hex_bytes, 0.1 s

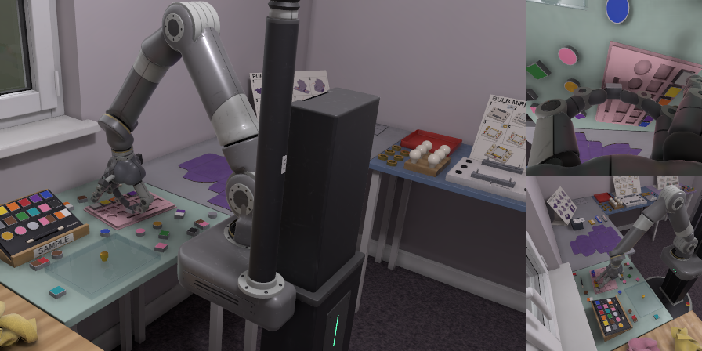R -341 712 1393, 7 98 16, -87 -2 50, 19, tips 0 -23 158, 30 119 162, 0 19 161, -30 117 164. Base. Camera 756, 3 39 92, 100 -7 0

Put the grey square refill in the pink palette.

85F90780581680589AE64800800800800800800800800800800800800800800800
